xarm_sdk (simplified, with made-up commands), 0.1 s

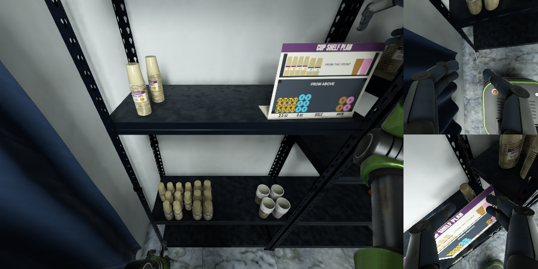R 586 -453 1565, 77 -26 -58, -48 -84 -26, 55, tips 0 -37 146, 12 35 146, -12 36 146. L 330 195 708, 47 23 -85, -12 -94 -32, 44, tips 0 31 145, 12 -30 147, -12 -30 147. Base. Head 0 38. Camera 118 -2 1597, 79 0 -62, 0 -100 0
right.set_servo_cartesian([586.1, -453.2, 1564.9, -156.0, -50.5, -48.8])
right.set_gripper_position(374)
right.move_thumb(0.0, -37.0, 145.6)
right.move_index(11.5, 35.5, 146.1)
right.move_middle(-11.5, 35.7, 146.4)
left.set_servo_cartesian([330.3, 194.7, 707.6, -159.4, -24.3, -15.9])
left.set_gripper_position(298)
left.move_thumb(0.0, 31.2, 145.1)
left.move_index(11.5, -30.2, 146.7)
left.move_middle(-11.5, -30.0, 146.5)
base.move(0.0, 0.0, 0.0)
head.move(0.0, 38.0)

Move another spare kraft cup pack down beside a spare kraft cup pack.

right.set_servo_cartesian([646.2, -465.3, 1586.0, -160.3, -50.1, -49.9])
right.set_gripper_position(375)
right.move_thumb(0.0, -36.9, 145.6)
right.move_index(11.5, 35.8, 146.2)
right.move_middle(-11.5, 35.5, 146.4)
left.set_servo_cartesian([330.7, 194.8, 707.5, -159.5, -24.3, -15.8])
left.set_gripper_position(300)
left.move_thumb(0.0, 30.7, 145.0)
left.move_index(11.5, -30.3, 146.7)
left.move_middle(-11.5, -30.2, 146.5)
base.move(-0.1, 0.1, 0.0)
